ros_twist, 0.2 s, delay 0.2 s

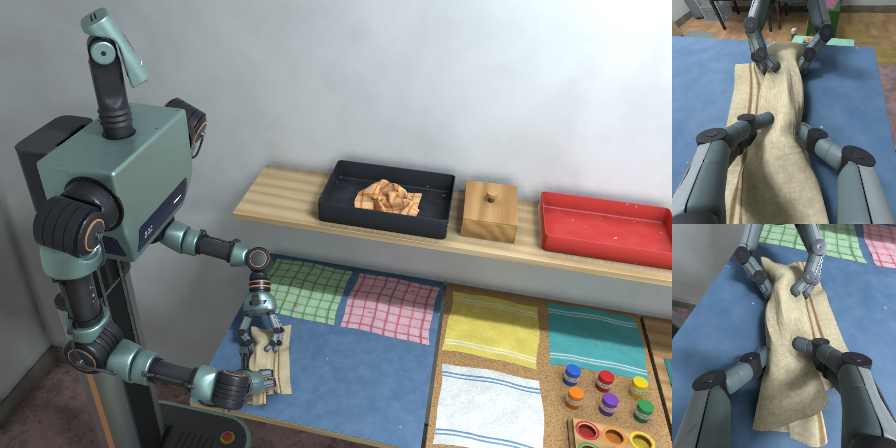R 339 -61 800, -7 74 -67, 97 21 12, 29, tips 0 -21 144, 12 17 143, -12 33 147. L 318 41 800, 24 -73 -65, -97 -21 -12, 31, tips 0 21 144, 12 -19 145, -12 -35 147. Base. Camera 754 -1015 1975, -18 80 -56, 97 23 2

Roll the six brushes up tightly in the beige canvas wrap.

right_twist: {linear: {x: 0.001, y: 0.000, z: 0.023}, angular: {x: 0.03, y: -0.19, z: -0.03}}
right_gripper: {position: 0.006}
right_thumb: {thumb_x: 0.000, thumb_y: -0.008, thumb_z: 0.005}
right_index: {index_x: 0.000, index_y: -0.006, index_z: 0.001}
right_middle: {middle_x: 0.000, middle_y: 0.007, middle_z: 0.007}
left_twist: {linear: {x: -0.001, y: -0.005, z: 0.024}, angular: {x: 0.04, y: -0.18, z: 0.00}}
left_gripper: {position: 0.004}
left_thumb: {thumb_x: 0.000, thumb_y: 0.000, thumb_z: 0.000}
left_index: {index_x: 0.000, index_y: 0.000, index_z: 0.000}
left_middle: {middle_x: 0.000, middle_y: 0.000, middle_z: 0.000}
cmd_vel: {linear: {x: 0.000, y: 0.000}, angular: {z: 0.00}}
